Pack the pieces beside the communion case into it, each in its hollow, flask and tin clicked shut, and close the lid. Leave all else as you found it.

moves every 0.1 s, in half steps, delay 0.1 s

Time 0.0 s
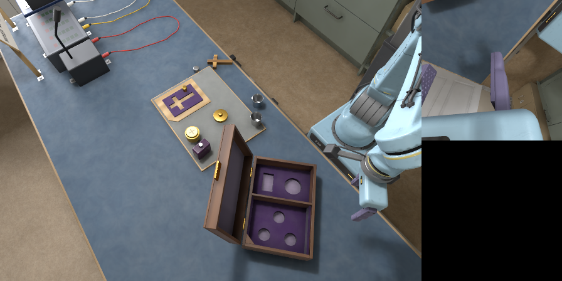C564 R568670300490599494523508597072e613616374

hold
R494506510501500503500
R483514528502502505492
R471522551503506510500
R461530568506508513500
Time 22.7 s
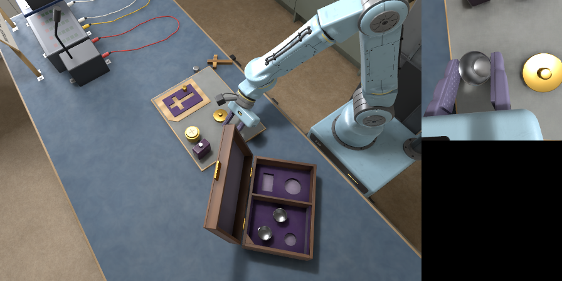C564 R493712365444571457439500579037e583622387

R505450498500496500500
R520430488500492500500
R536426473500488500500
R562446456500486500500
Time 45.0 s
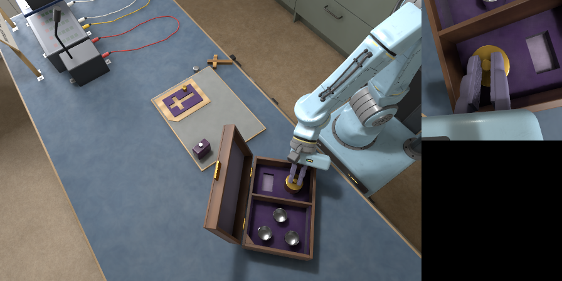C564 R540705314475565428406500533012e606616377

R500500500
hold
hold
hold
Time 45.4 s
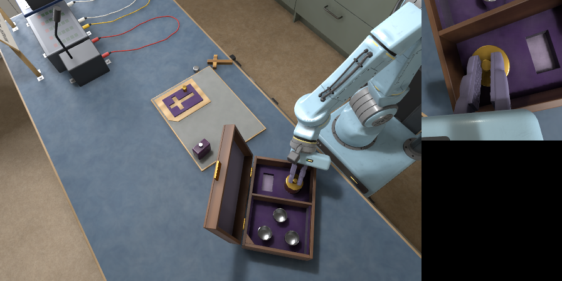C564 R540705314475565428406501534012e606616377

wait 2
R500494500
R500486500
R500484500
R498486499
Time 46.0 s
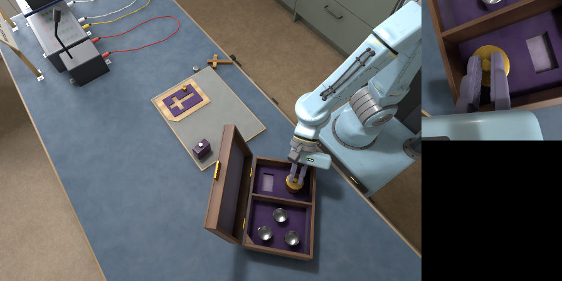C564 R540703314475565428406501534012e608616378

hold
R500496500
hold
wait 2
R500504500
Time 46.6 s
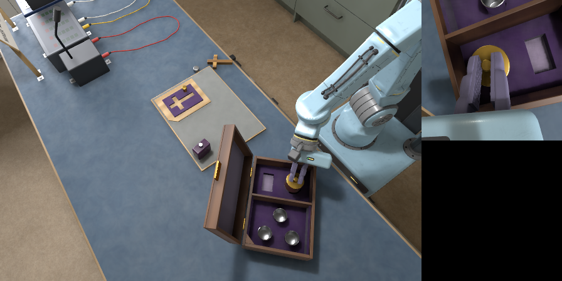C564 R540702314475565428406501534012e608616378

R502510501502500501500
R502512501
R501510498
R500510500
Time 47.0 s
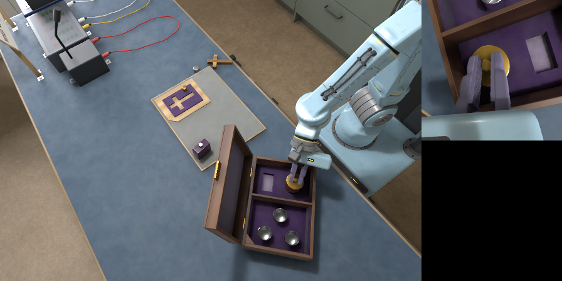C564 R540704314475566429406500534012e607616377

R500510500
R500510500
R500510500
R497514501
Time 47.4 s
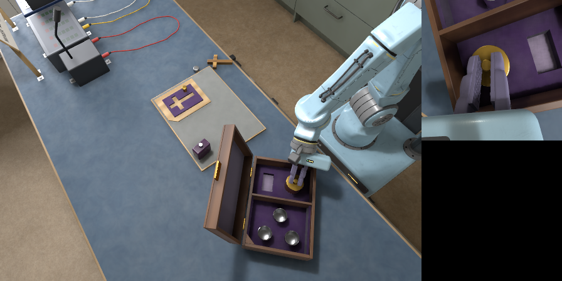C564 R540706314475566429406501533012e605616377

R497512501
R497510501499502502500
R497510501
hold
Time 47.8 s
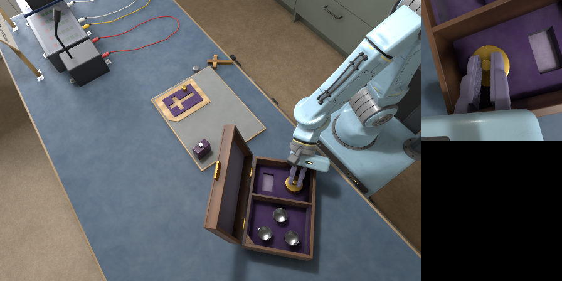C564 R540708314475565429406501534012e603617376

hold
R500500500500500500500
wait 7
R500500500500500500510
R500500500500500500506
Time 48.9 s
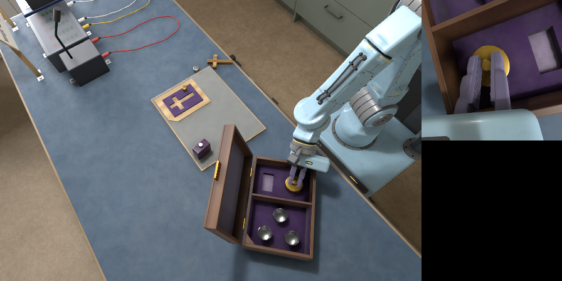C564 R540708314475565428406501534012e604617376

hold
hold
hold
R500500500
R496498500
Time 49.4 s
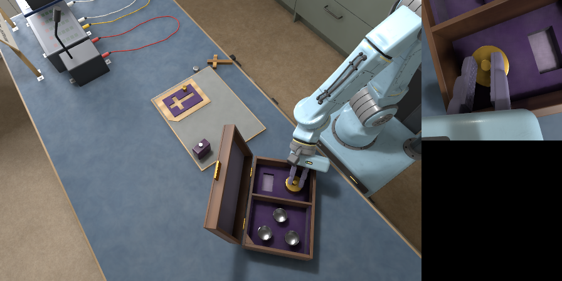C564 R540708314474565428406501534018e604617376

R494482504500502500500
R492458510502504501533
R483450532502508501500
R463460561500516500500
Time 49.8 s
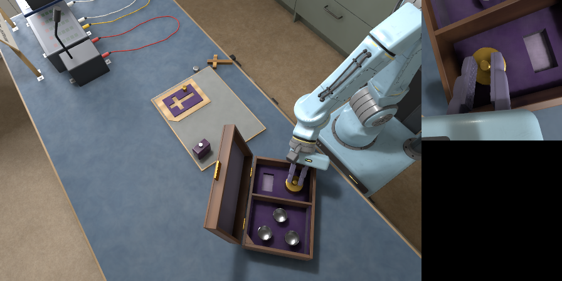C564 R538702316473565429407500536022e610616378

R451476582501520498500
R448488589503520499500
R447496593502522501500
R447500593500522500500
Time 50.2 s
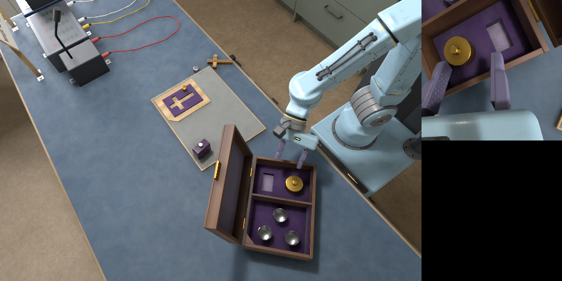C564 R528697334463566435413500549051e611616381

R447500591501522498500
R447500593503524499500
R447500593503524499500
R447502593503524499500
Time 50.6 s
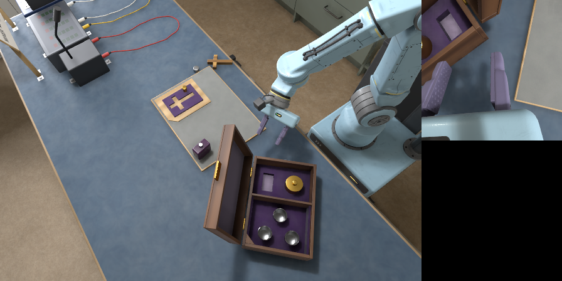C564 R517697355453567442423500564051e606616382

R446502595503526499500
R447500593502526501500
R448500596500526500500
R448500594501526498500
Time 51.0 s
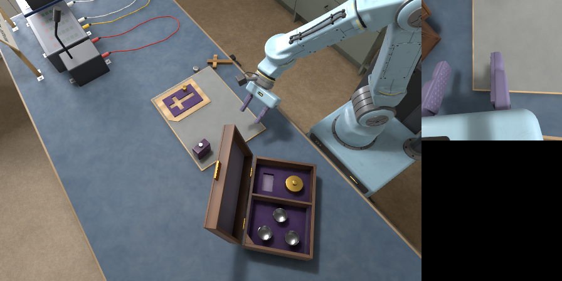C564 R505697375443568453436500577051e599617385

R448500594503526499500
R448500596503526499500
R448500596501524498500
R448500594501524498500
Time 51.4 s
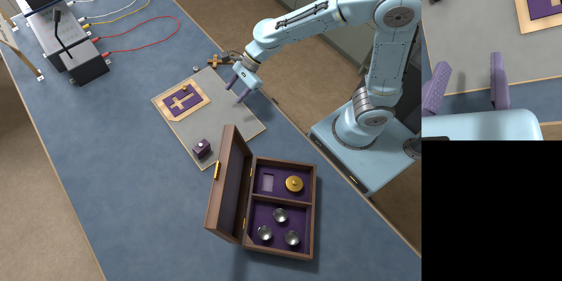C564 R494697397436569465452500588051e589620388

R448502596500524500500
R448504594502522501500
R448510594503522499500
R453520589501522498500
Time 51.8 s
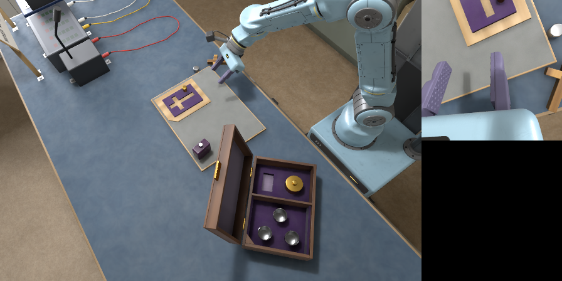C564 R483698418432570477468500595051e577625393

R458530580500518500500
R463536567500516500500
R471534553500514500500e463526529
R480530535500508500500
